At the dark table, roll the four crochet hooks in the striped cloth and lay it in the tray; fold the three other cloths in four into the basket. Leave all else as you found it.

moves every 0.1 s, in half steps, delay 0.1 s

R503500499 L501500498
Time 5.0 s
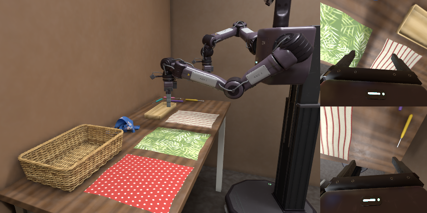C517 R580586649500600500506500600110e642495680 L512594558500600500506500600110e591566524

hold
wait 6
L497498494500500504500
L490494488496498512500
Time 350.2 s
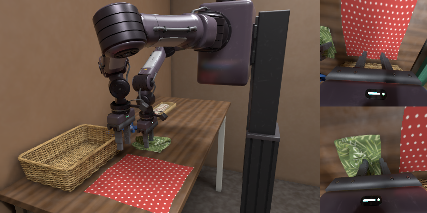C517 R486624491501600502456503410037e508516547 L467599438501600500462500408041e483502373

R495504479494500503500
R493502478496500503500
R492500476
R492500476
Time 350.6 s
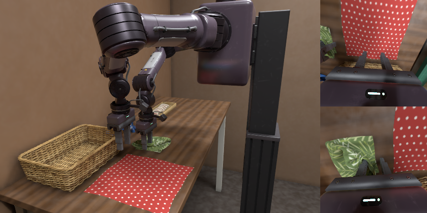C517 R484625487499600498456497410037e509517548 L467599438501600500462500408041e483502373

R491498478497500501503
R493490483
R497478489500500500500
R501466498
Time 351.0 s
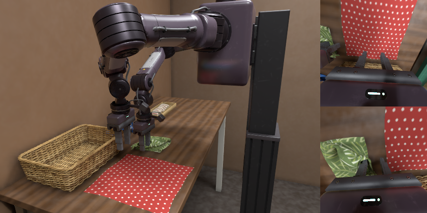C517 R482623482498600497456496410040e508518544 L467599438501600500462500408041e483502373

R506456505e496468512
R508452511
R509452514
R508460511
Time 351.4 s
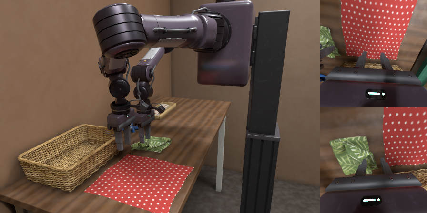C517 R483613483498600497456496410040e507511546 L467599438501600500462500408041e483502373

R507472508
R504486505
hold
hold
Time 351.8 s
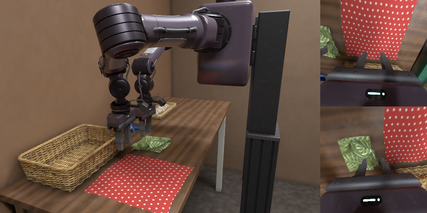C517 R484607485499600497456497410040e508508549 L467599438501600500462500408041e483502373

hold
R509500514500502500500 L505502507
R516498531500506500500 L509504518
R522496552502508501500 L513504532
R531494570503512499500 L517504541
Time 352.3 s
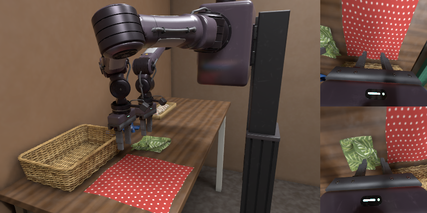C517 R485607488499600497454497411040e509507553 L468599440501600500462500408041e482502374

R537492580501514498500e513496536 L519506546e465494541
R537492585501514498500 L520508549
R538492587500516500500 L520508549
R539492586501518498500 L522506552
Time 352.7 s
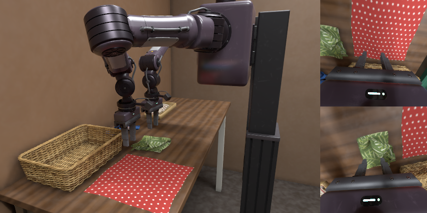C517 R492605504499600499446499416040e515504567 L471600450501600500462500408041e475502383

R535494584503522499500 L524508558499502502500
R532496582503528499500 L526510563499502502497
R529496578501532498500 L528510571497500501500
R527496577500536500500e563490553 L531510575496500503500e468508601
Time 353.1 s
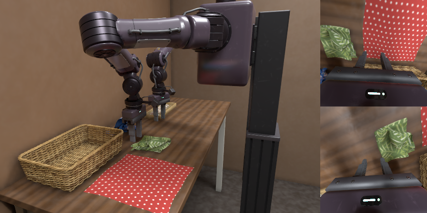C517 R499604523500600500432500427040e527503583 L476602462500600499461499408041e467504397

R527498577500536500500e565488549 L531510575496502503500e474506602
R527498577500536500500 L531512575496502503500
R528498576500536500500 L531512575e491506599
R528498576501536498500 L531510575497500501500e498492603
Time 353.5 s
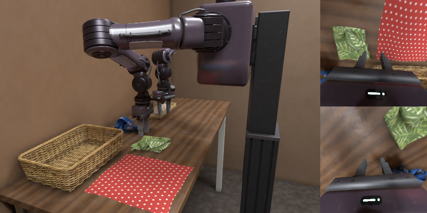C517 R505603540500600500414499448040e543501595 L483604479498600496460496408038e461506419

R527496575501536498500 L529510574496500503500e507498603
R524496576502536501500 L529512574496500503500e515508598
R522500570500536500500 L530514568497502501500e517512581
R518500561500538500500 L527514561499502502497e520506574
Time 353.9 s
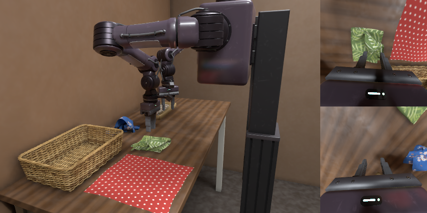C517 R511602557500600500403500474040e560500602 L490607496497600493460492408038e463506442

R510498550500538500500 L520518549e521506560
R501498541503536499500 L516520538500500500497e516508542
R497502532503534499500 L514522530500500500497
R493502526500532500500 L511520526500500500497
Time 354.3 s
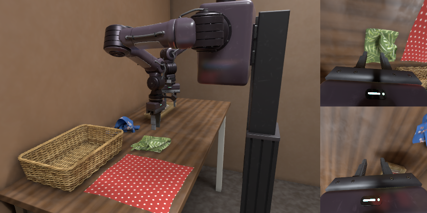C517 R513601570500600500400500503040e570501604 L495610508496600492460491409038e467508455

R495500518500524500500 L509516518
R499500511500514500500 L506512510
R500500504500508500500 L503506504
hold
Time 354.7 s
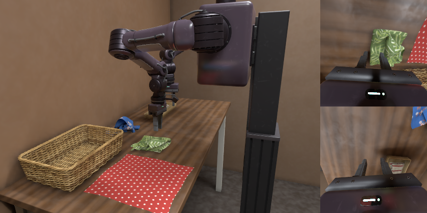C517 R512601574500600500402500521040e572501604 L496614512497600492460491409035e470511460

hold
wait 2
R500500496 L500500496
R499500493
L500502496
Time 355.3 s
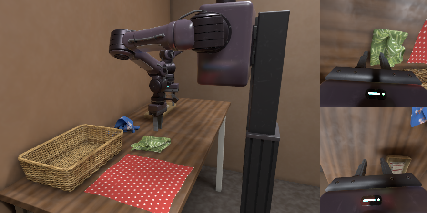C517 R512601574500600500403500523040e572501604 L496614512497600492460491409035e470511460

hold
hold
hold
L501512498
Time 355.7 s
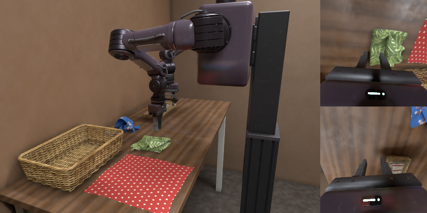C517 R512601574500600500403500522040e571501604 L496614512497600492460491409035e470511460

L500526496503498499500
L500538496
L500546496503498499500
L501540498
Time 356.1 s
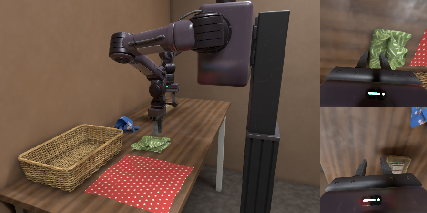C517 R512601574500600500403500522040e571501604 L496620512497600493461492408035e470514460

L500530496
L501520498
L501516498
L501512498
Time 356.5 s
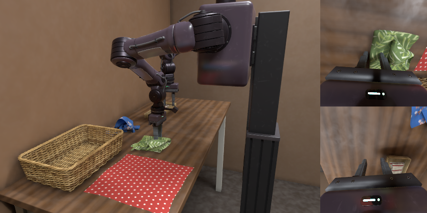C517 R512601574500600500403500523040e571501604 L496626512497600493461493408035e471518460

L501508498
hold
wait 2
L502502496500498500495
L500502496
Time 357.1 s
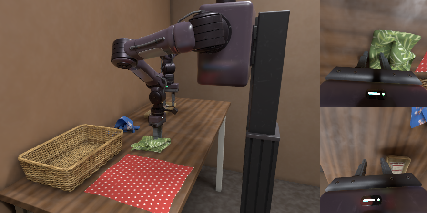C517 R512601574500600500403500523040e571501604 L496627512497600493461493408035e471519460

L500502496500500500500
L499502493
L499502493500500500495
L497502492
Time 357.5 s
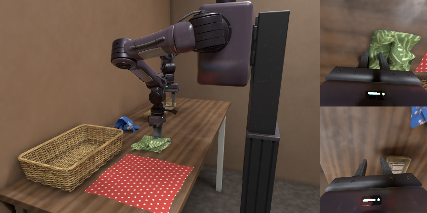C517 R512601574500600500403500523040e571501604 L496627511498600494461493408030e471519460

L497502492500500500495
L497502492
L497502492500500500495
L499502493
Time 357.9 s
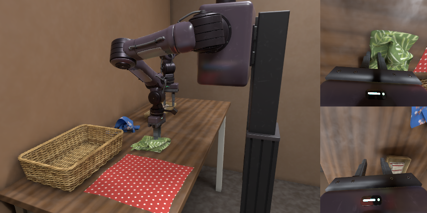C517 R512601574500600500403500522040e571501604 L495627510498600493462493408020e470518458

L499502493502500501495
L499502493
L499502493500500500497
L498502495
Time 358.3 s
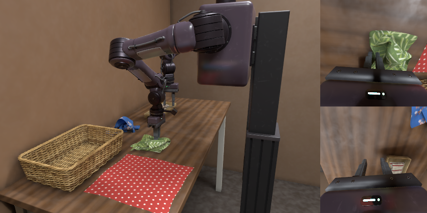C517 R512601574500600500403500523040e571501604 L495627509497600494462493408010e469518457

L498502495500500500497
hold
L500502496
hold
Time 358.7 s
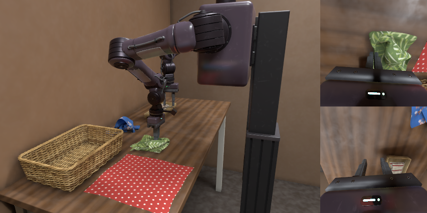C517 R512601574500600500403500523040e571501604 L494627508498600494462493408003e469518457

hold
L501502498500500500504
L501500498
L500496496
L498490495
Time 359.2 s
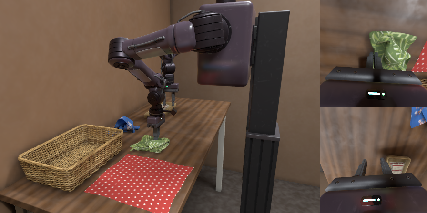C517 R512601574500600500403500523040e571501604 L494627508498600494462493408003e469518456

L499480493
L498474490503500499500
L497474489
L497474489
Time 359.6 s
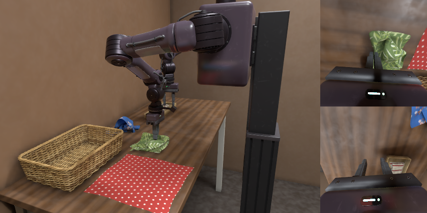C517 R512601574500600500403500522040e571501604 L493622506498600495462494408003e467515454

L500478491
L501486494
L500494496
hold
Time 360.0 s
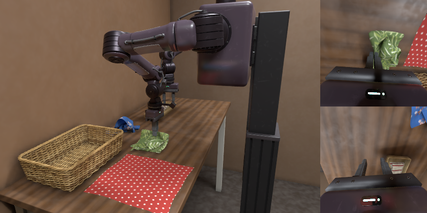C517 R512601574500600500403500523040e571501604 L493618505498600495462494408003e466512451

hold
L499492493503500499500
L498478487e490478479
L493462478505500498500
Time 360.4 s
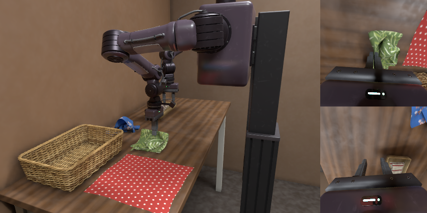C517 R512601574500600500403500523040e571501604 L493616504498600496462495408003e465512450

L490448472505500498500
L487438473506500497500
L486434475509500496500
L486432479512500495500
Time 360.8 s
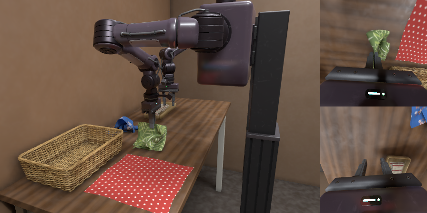C517 R512601574500600500403500522040e571501604 L490604499500600501462501408003e462504440

L485432485513500493500
L483430489514500494500
L481430493514500494500e505464430
L475432496515500492500e510466433
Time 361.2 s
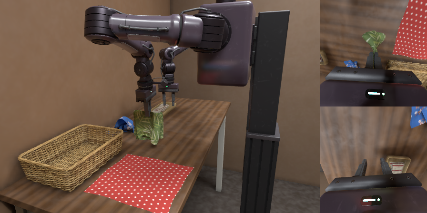C517 R512601574500600500403500523040e571501604 L486588496504599511462512408003e461496424

L470434500517500493500
L470438502517500493500
L472442501515500492500
L479456501512500495500
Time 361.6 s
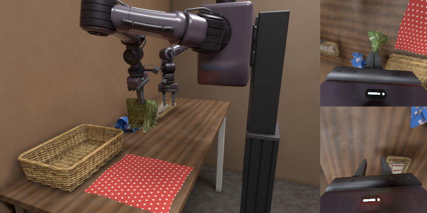C517 R512601574500600500403500522040e571501604 L480573496510597524463526411003e464491410

L486472502508500497500
L493488501
hold
hold
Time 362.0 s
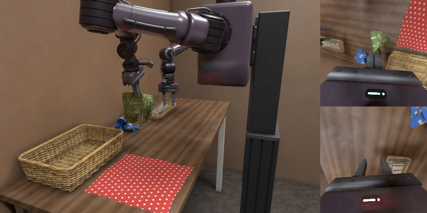C517 R512601574500600500403500523040e571501604 L477567497512595528463531412003e466490404

hold
hold
hold
L504504500
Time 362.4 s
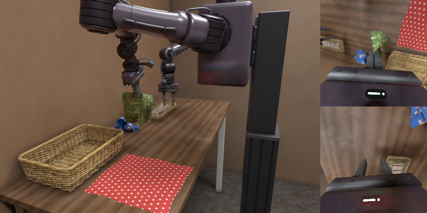C517 R512601574500600500403500523040e571501604 L477567497512595528463531412003e466490404

hold
hold
hold
hold
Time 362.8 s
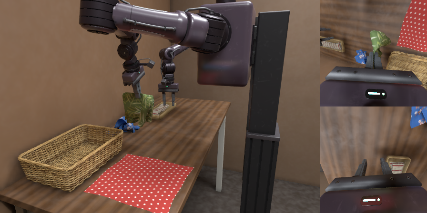C517 R512601574500600500403500522040e571501604 L477568497512595528463531412003e466490404

hold
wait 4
L491498495
L479494493
L461490489
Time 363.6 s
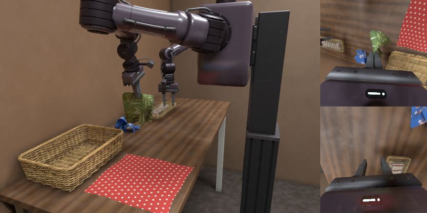C517 R512601574500600500403500523040e571501604 L476568497512595528463531412003e466490404

L447486486
L437482483
L435482482
L436486476499500502500e505486496
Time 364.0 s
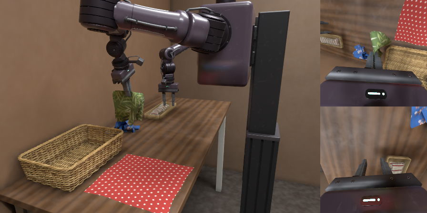C517 R512601574500600500403500523040e571501604 L465564494512595528463531412003e467489401

L439490470
L440494464496500503500
L442500456494500503500
L442500456494500503500
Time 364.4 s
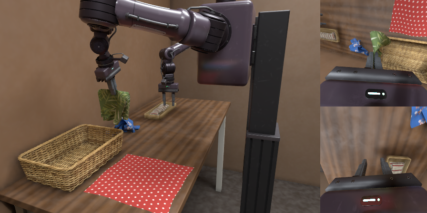C517 R512601574500600500403500523040e571501604 L451562488511596527463529412003e468487400

L443500454492500503500e503478506
L443502454492500503500e504472509
L442500456493500505500e502482510
L442502456494500503500e499490511
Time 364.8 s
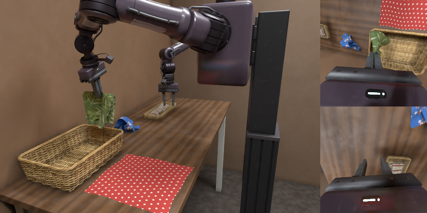C517 R512601574500600500403500522040e571501604 L437562478510597521463524410003e469483400

L445504454494500503500
L450506449491500504500
L454510445491500504500
L463514440491500504500
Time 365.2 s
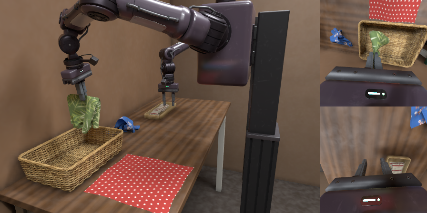C517 R512601574500600500403500523040e571501604 L424562468507598516462517409003e468481402

L468520436490500506500
L470520437490500506500
L474518441491500504500
L482514457492500503500
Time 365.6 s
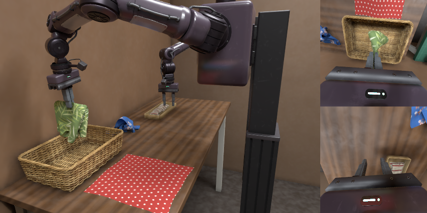C517 R512601574500600500403500522040e571501604 L416566454504600509461510408003e469482400

L491510470495500502500
L497504485
L500502496
hold
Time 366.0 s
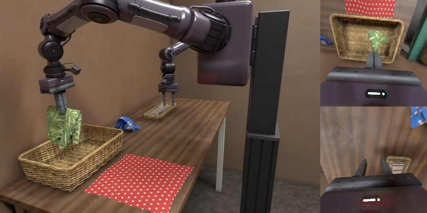C517 R512601574500600500403500523040e571501604 L413568447502600505461506408003e469483400

hold
hold
hold
L503500499
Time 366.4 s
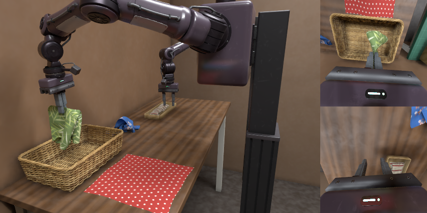C517 R512601574500600500403500523040e571501604 L413568448502600505461505408003e469483400

hold
L502500501
hold
L503500499
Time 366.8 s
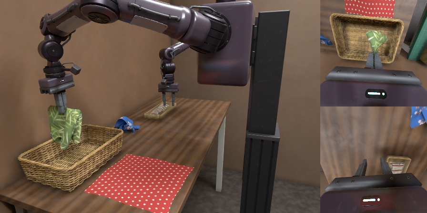C517 R512601574500600500403500523040e571501604 L413568448502600505461505408003e469483400

hold
hold
hold
hold
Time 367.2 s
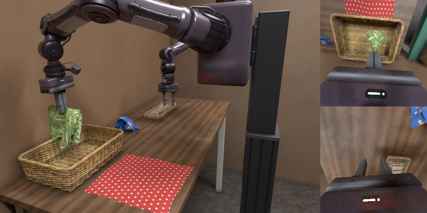C517 R512601574500600500403500522040e571501604 L413568448502600505461505408003e469483400

L497508492
L493516483497500501500
L488528471496500503500
L483538464496500503500
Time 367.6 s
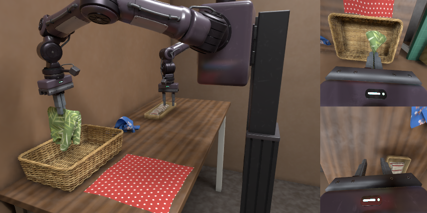C517 R512601574500600500403500523040e571501604 L412569446502600504461505408003e468483400

L482542461495500502500e495512506
L484546462494500503500e494512508
L487550473494500503500
L493552483494500503500
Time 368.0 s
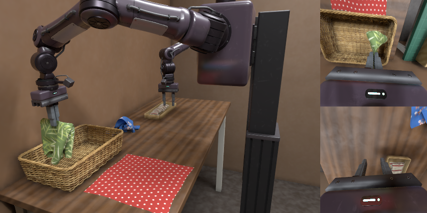C517 R512601574500600500403500522040e571501604 L408578438500600500461500408003e468486400

L498552490494500503500
L503550499494500503500e492534507
L506544510495500504500
L509536518496500503500
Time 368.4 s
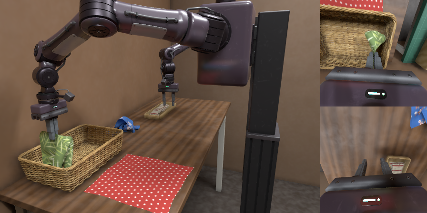C517 R512601574500600500403500522040e571501604 L407590436498600495461495408003e466492402

L513528527495500502500
L516526531494500503500
L516528531494500503500
L515526532495500502500
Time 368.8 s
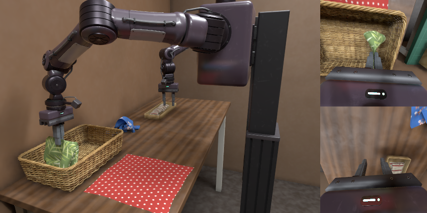C517 R512601574500600500403500523040e571501604 L409597441496600491461491408003e464496406

L515526532495500502500
L516526531494500503500
L516528531494500503500
L516528531494500503500
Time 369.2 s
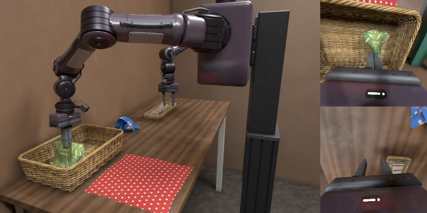C517 R512601574500600500403500523040e571501604 L412603449494599486462485409003e462499414

L514528530494500503500
L513530527494500503500
L512532524494500503500
L512532524495500502500
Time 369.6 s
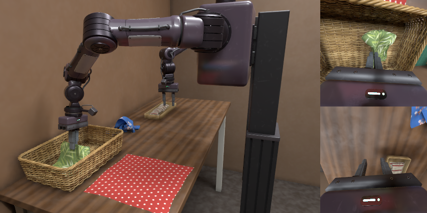C517 R512601574500600500403500522040e571501604 L415609455492598482462480410003e461502420

L510532523495500502500
L510530521496500503500
L510526516496500503500
L509522514496500503500
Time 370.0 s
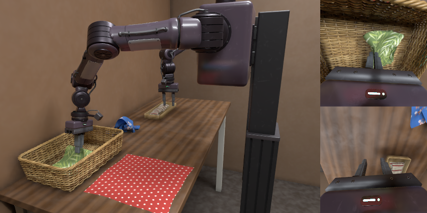C517 R512601574500600500403500522040e571501604 L417616460491597478462476410003e461507427

L508522511496500503500
L506522510497500501500
L503516506497500501500
L504510505
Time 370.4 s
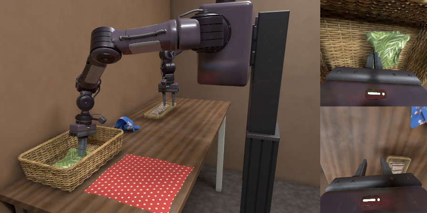C517 R512601574500600500403500522040e571501604 L418620463490596475463473411003e462511432

hold
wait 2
L501502498
L501502498500500500510
L502502501503500499505
